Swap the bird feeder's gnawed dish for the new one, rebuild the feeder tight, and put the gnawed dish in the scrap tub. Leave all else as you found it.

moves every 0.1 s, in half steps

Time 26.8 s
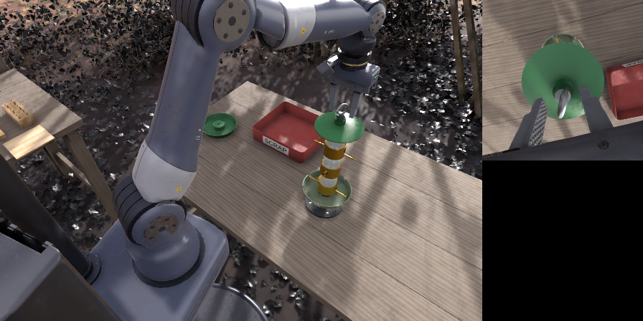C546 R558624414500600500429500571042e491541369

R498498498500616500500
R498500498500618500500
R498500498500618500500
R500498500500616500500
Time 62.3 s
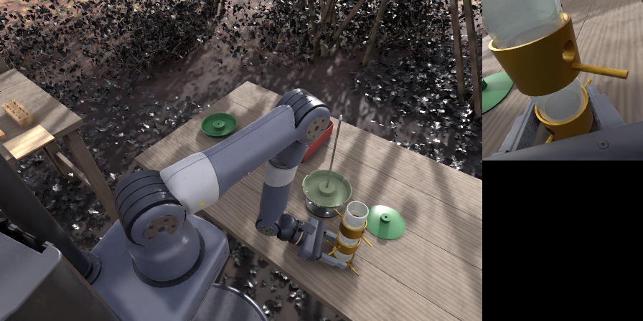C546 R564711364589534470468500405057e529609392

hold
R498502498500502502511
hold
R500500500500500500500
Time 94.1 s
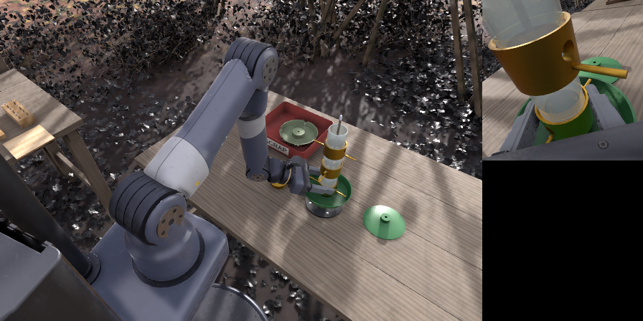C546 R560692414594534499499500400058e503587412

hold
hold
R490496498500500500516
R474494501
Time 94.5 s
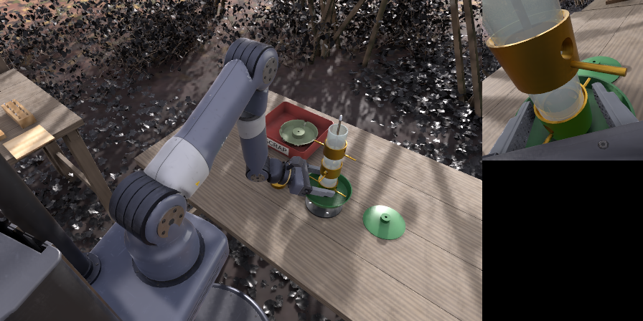C546 R560692414594534499499500400077e503587413

R456490501502500502503
R438488500502502502500
R432490500500512512500
R436496504503528530500
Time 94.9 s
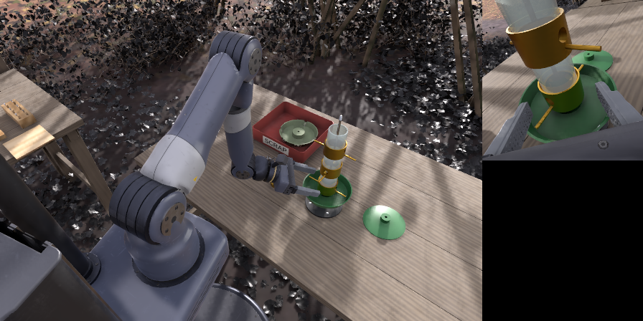C546 R548690414592538496495500400080e493583417

R442500509507538542500
R448504515509542546500
R455506521513544548500
R459508527519546548500
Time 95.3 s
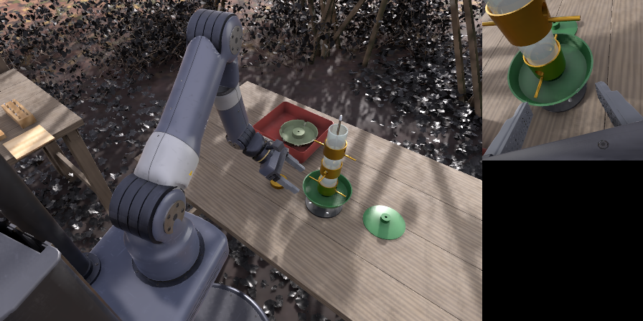C546 R536691417571566474465500406080e485570413

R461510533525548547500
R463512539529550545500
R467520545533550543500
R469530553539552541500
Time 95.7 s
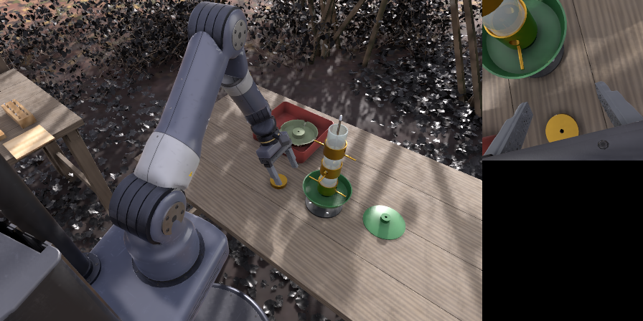C546 R528694426533590471433501425080e488566408

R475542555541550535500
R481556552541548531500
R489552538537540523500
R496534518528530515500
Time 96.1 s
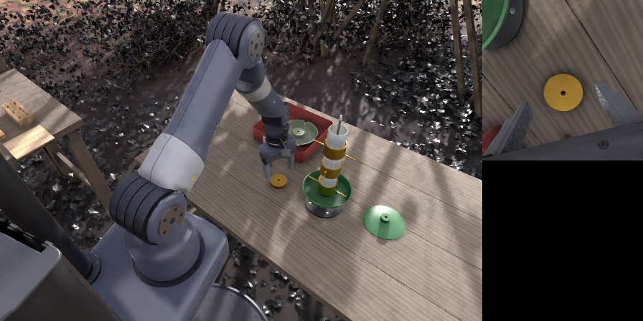C546 R523704437505600492412501453080e496572408

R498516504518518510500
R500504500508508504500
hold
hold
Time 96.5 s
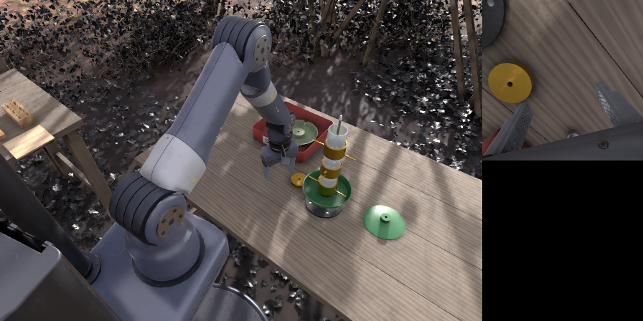C546 R523706438500600500408500460080e499573406

R508490502494502498500
R520478508484504494500
R538470513472506489500
R554470517462510485500
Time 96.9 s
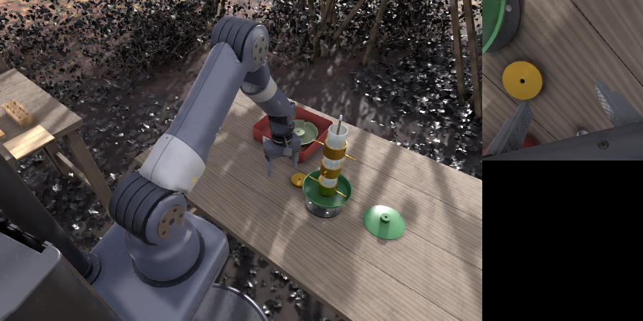C546 R527702440504599489407500463080e498574408

R562490512458510483500
R556512505462504485500
R536522497474492491500
R518518494488486494500
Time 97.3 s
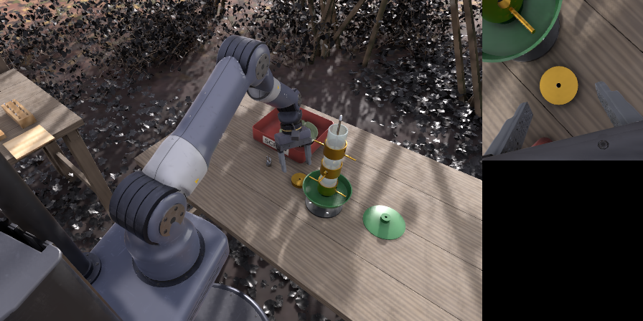C546 R539704442514592462406500465080e499588415

R506510494496490496500
hold
R500500498500498500500
hold
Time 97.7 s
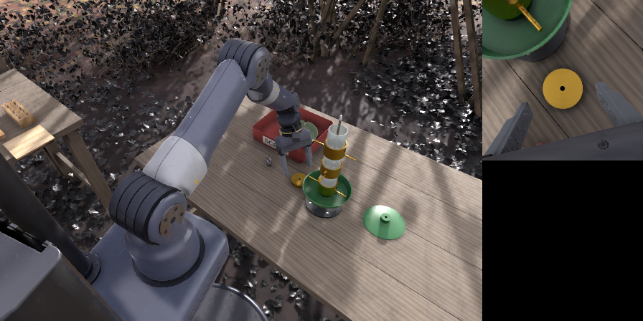C546 R540705441517591461408500460080e499589416

hold
R500508496
R504520490
R506532484
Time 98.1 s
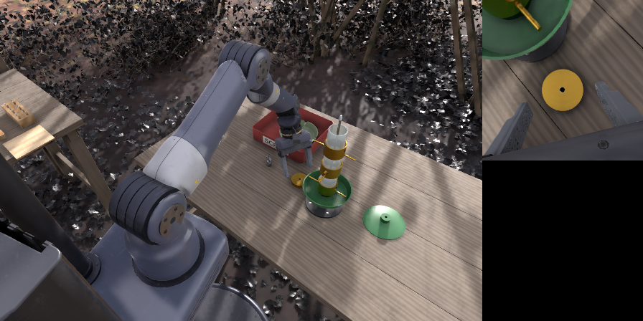C546 R540707440517591461408500460080e499590416

R508540482
R506534484
R506522488
hold
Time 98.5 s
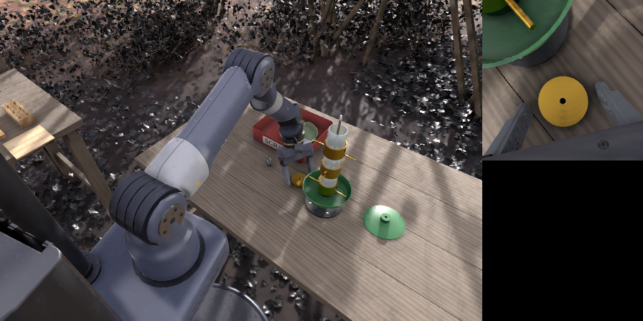C546 R541714437517591461408500460080e502595416

R500502498
hold
R500498498500500500463
R500498498
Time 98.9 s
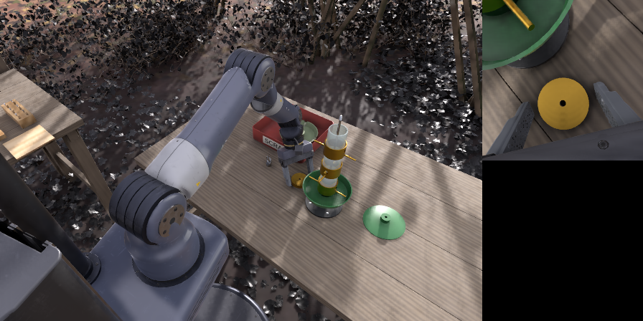C546 R542715437517591461408500460072e502595416

hold
hold
hold
hold
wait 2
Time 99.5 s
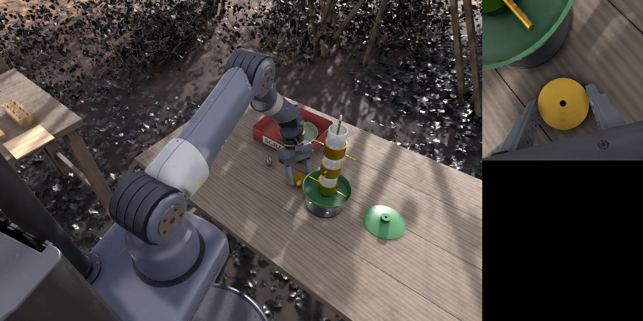C546 R542715437517591461408500460058e502595416

R498486500
R498470502
R494442508
R490416512
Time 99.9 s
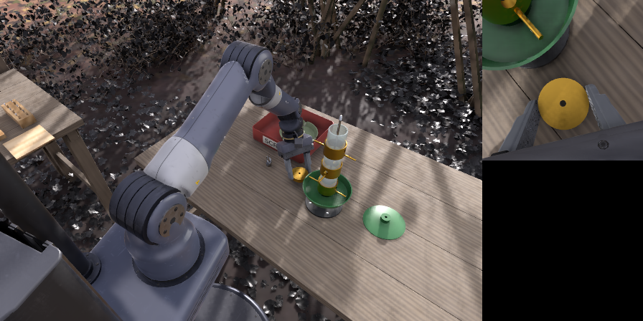C546 R541706439517591461408500460058e500590415

R488392512
R490380510
R494374506
R496374500
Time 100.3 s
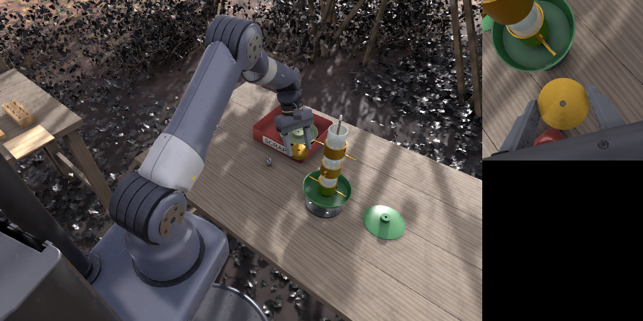C546 R539680441517591462408500460058e495574410

R502374496
R506376490
R510376484
R513378478
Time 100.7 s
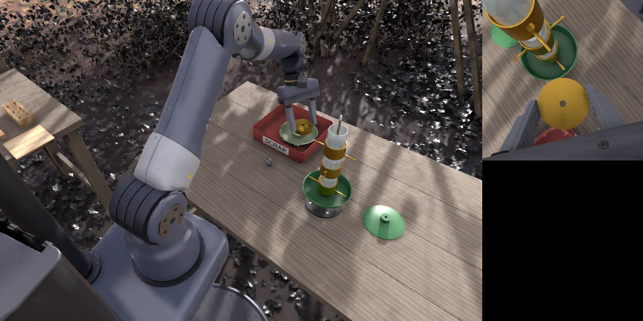C546 R540653438517591462408500460058e490559401

R519380472
R523380465
R527386457
R533394449
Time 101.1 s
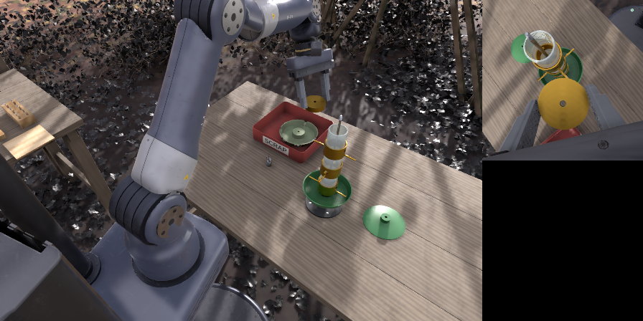C546 R546627431517591462408500460058e487550390

R539418441
R542444437
R544482437
R541510441
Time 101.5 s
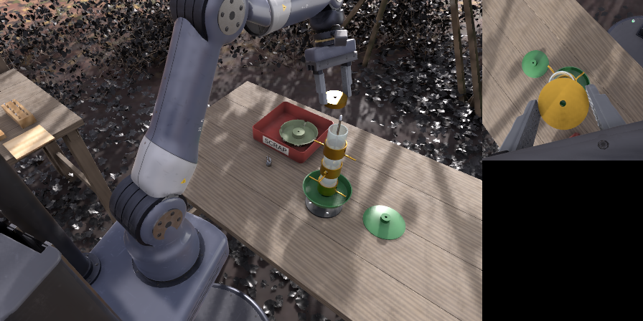C546 R555619417517591461408500460058e488545382

R527524459
R513524478500500500500
R504514492
hold
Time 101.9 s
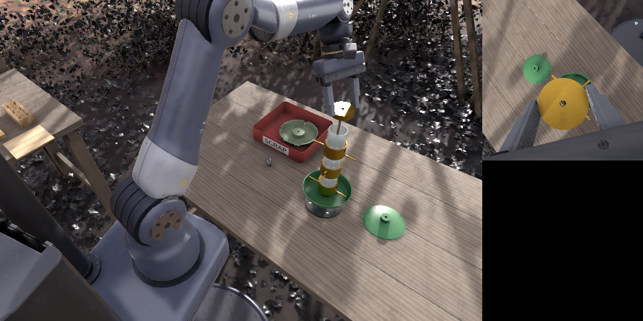C546 R558623413517591461408500460058e490545380

hold
hold
R498506500
R498512500
R498516498
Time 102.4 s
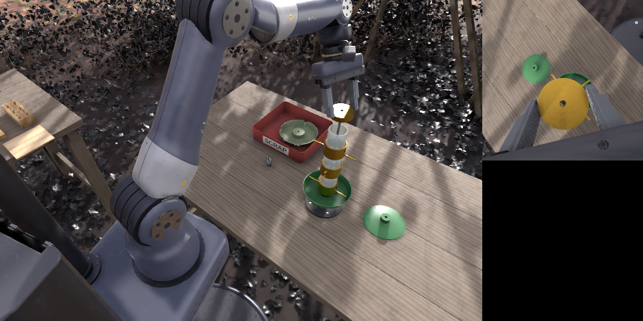C546 R558625413517591461408500460058e490546380

R500520498
R500530498
R500540498
R500542498
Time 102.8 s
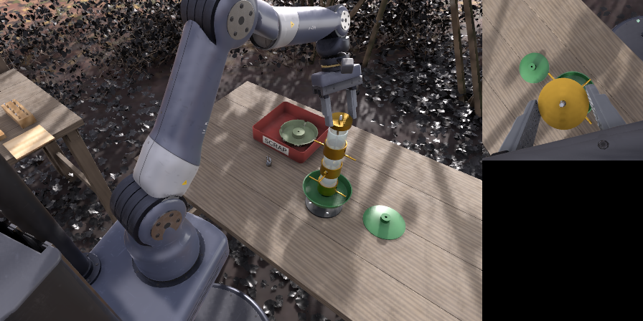C546 R558632413517591461408500460058e492547382

R498536498
R498526498
R498516500
R500508500
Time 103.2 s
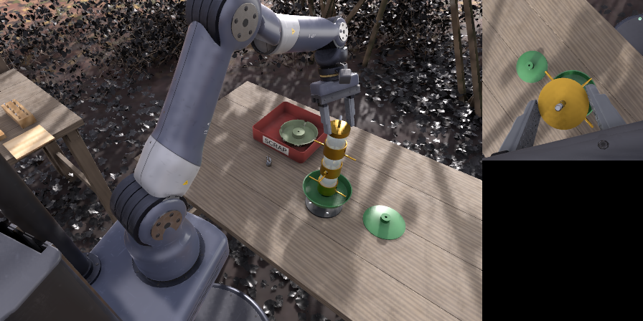C546 R558637413517591461408500460058e493548383

hold
hold
R498502498500500500511
hold
hold
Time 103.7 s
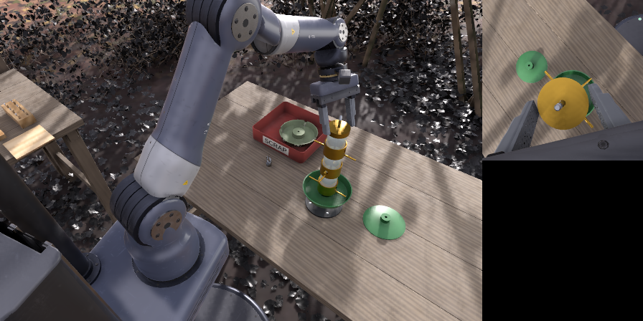C546 R558638413517591461408500460068e493549383

R500498498
R500494498502500500511
R500480498
R498460498500500500470
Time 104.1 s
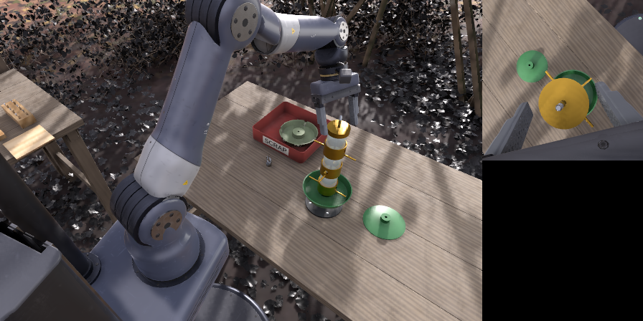C546 R558636413517591462408500460080e493548383

R500442498
R504432498502498500500
R524438487508492504500
R547454477512484506500
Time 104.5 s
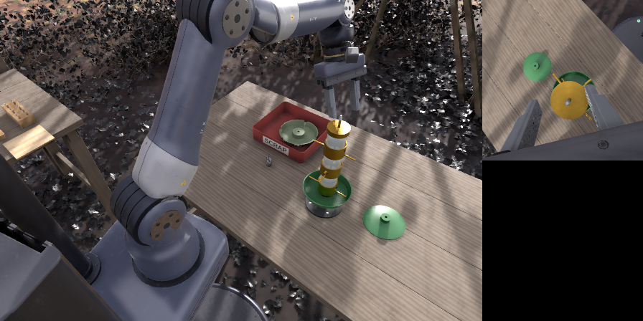C546 R561623412517592464409500458051e491545379

R569486466516482508500
R577520462516482510500
R575560464514482508500
R569590466512484506500
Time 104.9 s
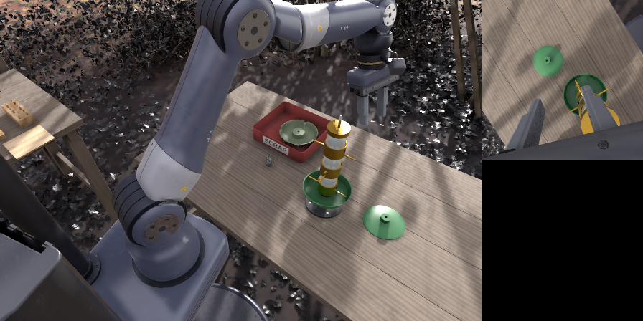C546 R576627405514596477416500446048e499548374

R559610471510488506500
R549614475508492504500
R543618477506492504500
R539618479506492504500
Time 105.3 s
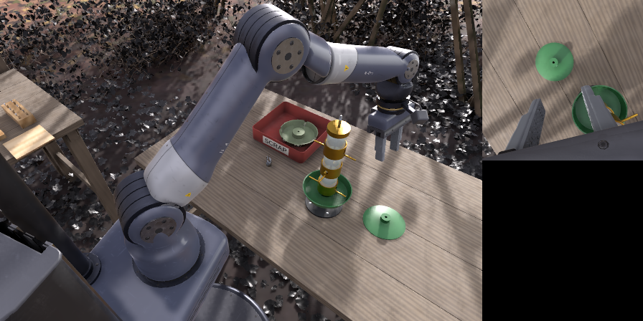C546 R588652400512598484420500439048e513559374

R536622481506492504500
R534620483506492504500
R532622485508490504500
R530620485510488506500
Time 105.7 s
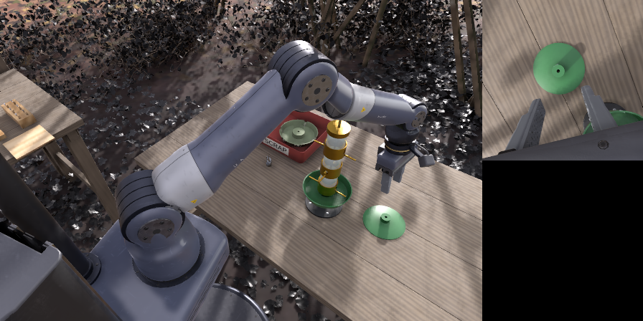C546 R597679396509599490425500434048e526575375

R522614487512486510500
R516604492512484512500
R508574496510486510500
R502540500508488506500
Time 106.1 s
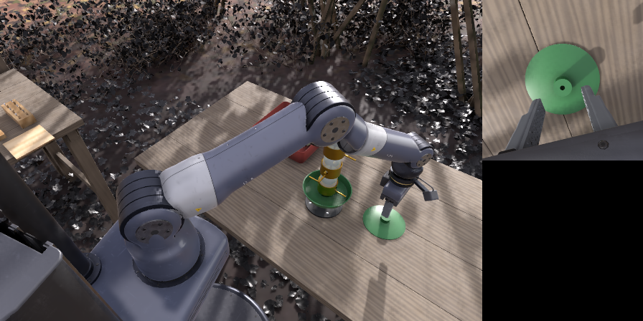C546 R601701394501600498432499426048e535593373

R498516500
hold
hold
hold
hold
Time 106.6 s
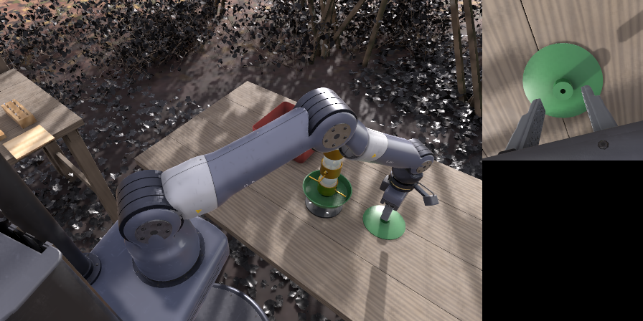C546 R601704394500600500435500424048e536595372

hold
R498496500
hold
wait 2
R498508500
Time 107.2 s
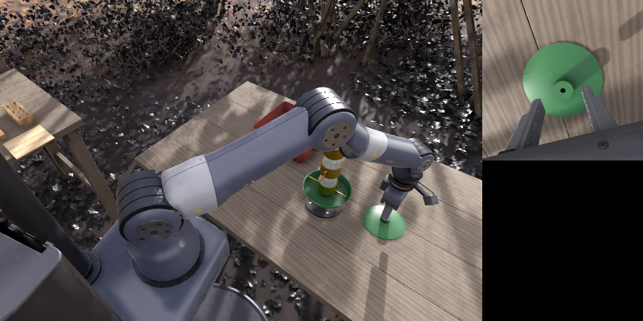C546 R601703394500600500435500424048e535595372

R498518500
R498530500
R498538498
R498534498
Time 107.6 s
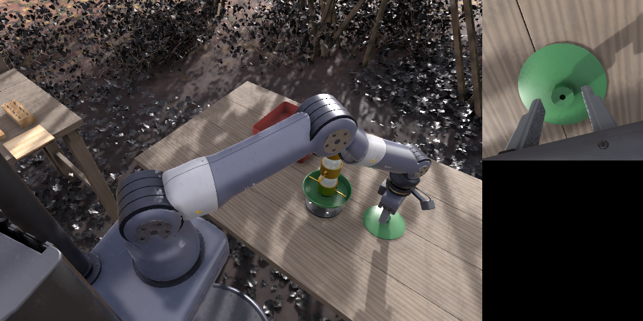C546 R600710394500600500435500424048e537600373

R500522500
R498508500
hold
R498498498
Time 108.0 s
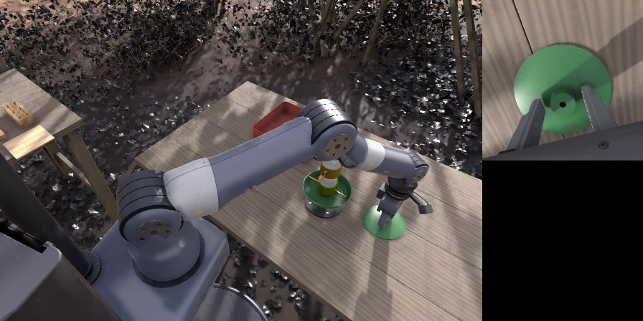C546 R600713394500600500435500424048e537602373

R498500498500500500463
hold
R498498500
hold
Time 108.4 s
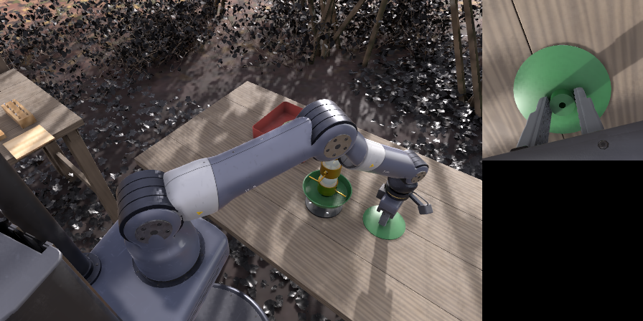C546 R600713394500600500435500424028e537602373

hold
hold
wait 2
R500484500
R500464500
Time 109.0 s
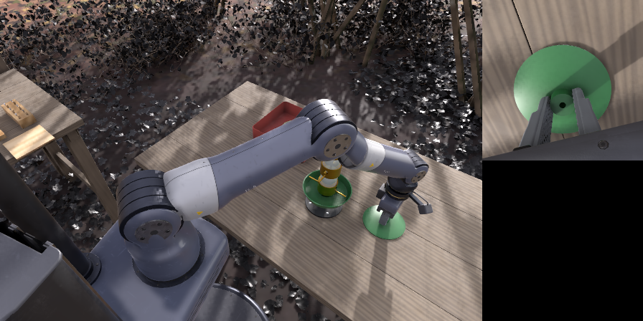C546 R600712394500600500435500424027e537601373

R498434500
R496406500
R494384502
R490374504
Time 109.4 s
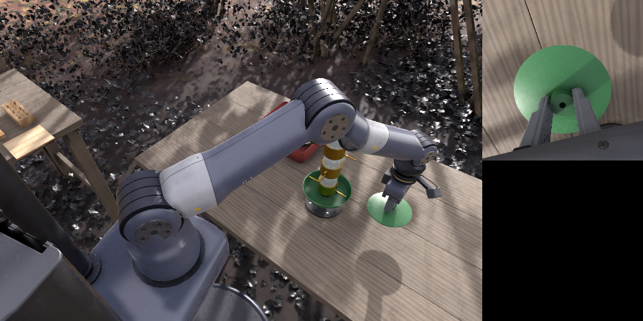C546 R600693395500600500435500424027e533588372

R484372506
R478370509
R474370511
R472374513
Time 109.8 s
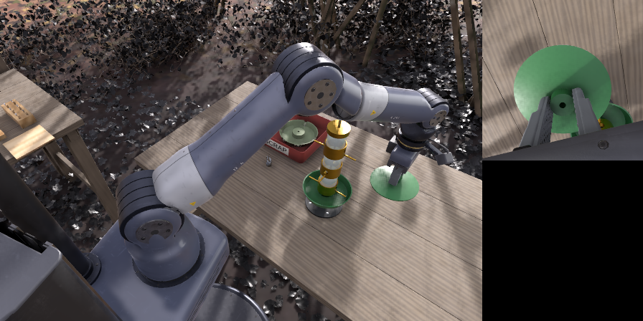C546 R596665396500600500435500424027e524570370

R470376513
R466374515
R460378517
R455380521
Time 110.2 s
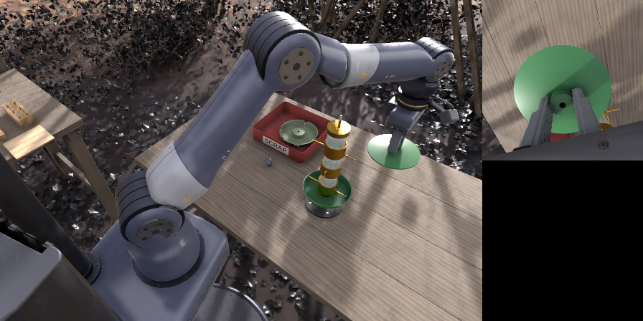C546 R589638400500600500434500424027e513557369

R445386523
R437398530
R425422534
R417456538
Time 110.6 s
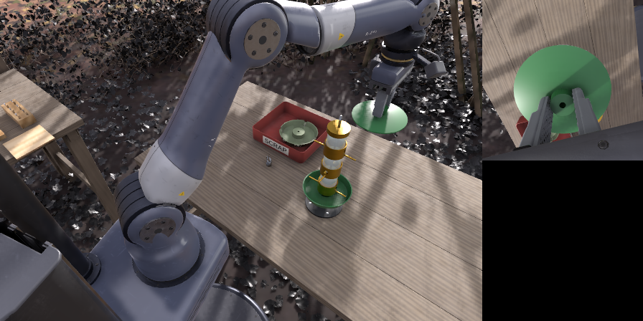C546 R575617406500600500434500424027e500546368

R415494538
R421520536
R445530525
R470526513
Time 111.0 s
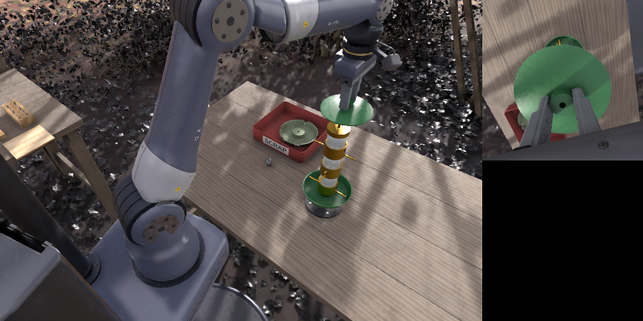C546 R559619414500600500434500424027e490541369

R488516502
hold
hold
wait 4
R500500500
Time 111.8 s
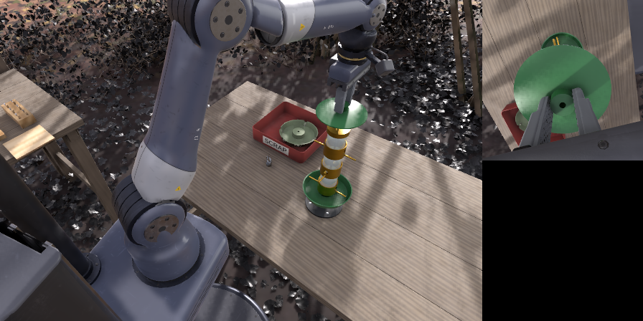C546 R558621414500600500434500424027e490541369

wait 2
R500498498
hold
R500504498
R498514498
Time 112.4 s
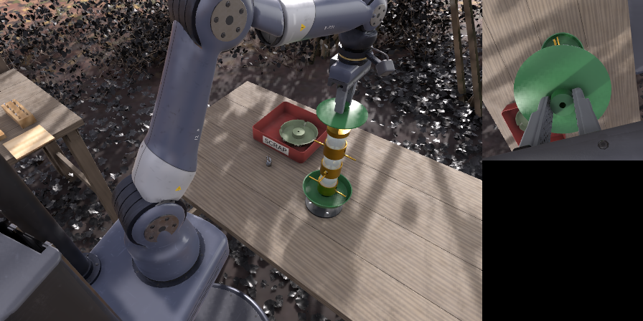C546 R558621414500600500435500424027e490541369

R498522498
R500528498
R500534498
R498536498
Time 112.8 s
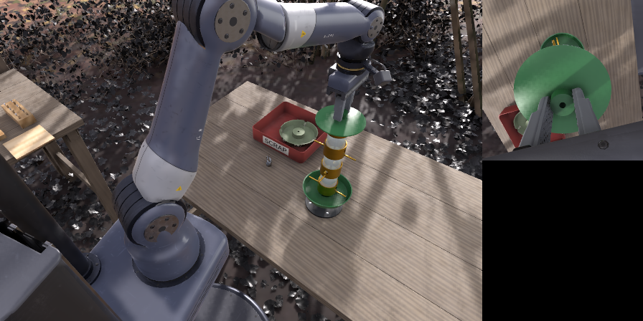C546 R558628414500600500435500424027e491542370

R498528500
R498516500
R500508498
hold
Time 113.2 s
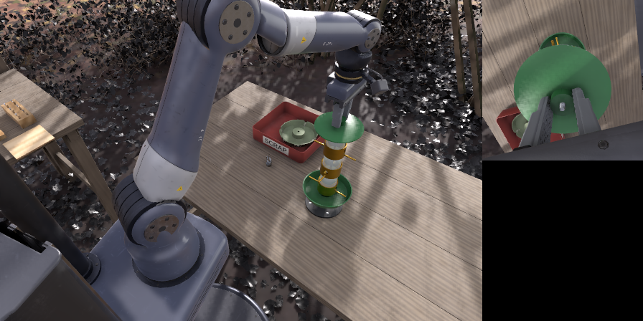C546 R558632414500600500435500424027e492542371

hold
hold
R500502498500500500510
hold
hold
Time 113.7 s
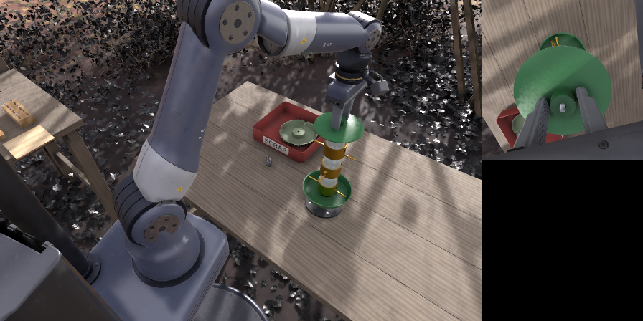C546 R558633414500600500434500424037e492543371

hold
R498488500500500500511
R498472500
R496456502500502500486
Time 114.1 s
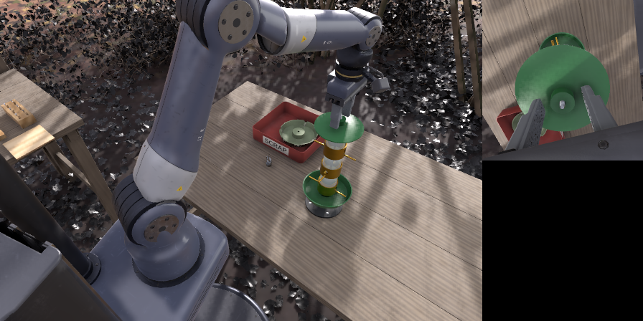C546 R558630414500600500434500424048e492542370

R488446508500506500500
R473450527500510500500
R455466547500512500500
R442494563500512500500
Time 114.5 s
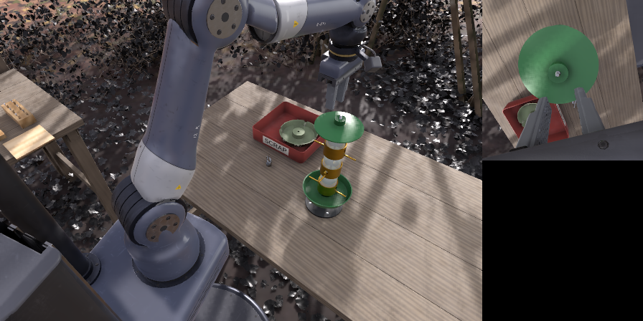C546 R552620420500600500430500429032e487540370

R434530570500512500500
R434562568500510500500
R441584561500506500500
R447596555502504500500
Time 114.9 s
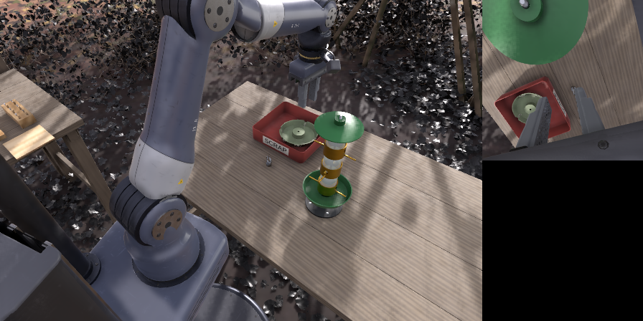C546 R538632435500600500425500434032e484542378

R451602551502504502500
R453604547500504502500
R457606545500504500500
R459608543
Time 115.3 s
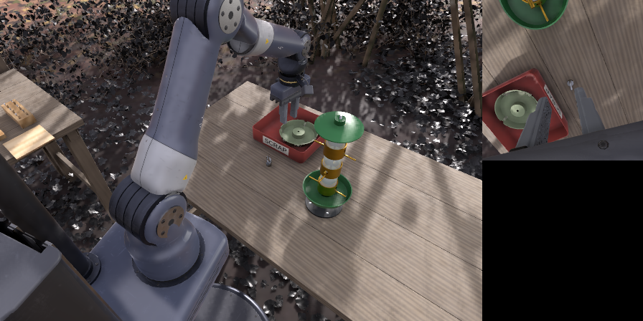C546 R528655446500600500423499437032e487549390

R461610541502504500500
R463610539502506500500
R465610537502506500500
R469610531500508500500
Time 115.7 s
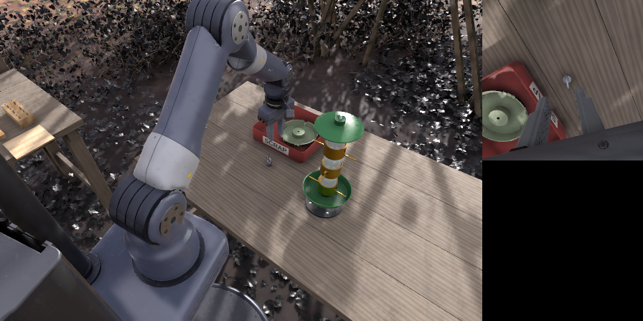C546 R520680455500600500420500439032e489562404

R475604525500510500500
R482584516502512500500
R492556508502512500500
R496526502500508500500
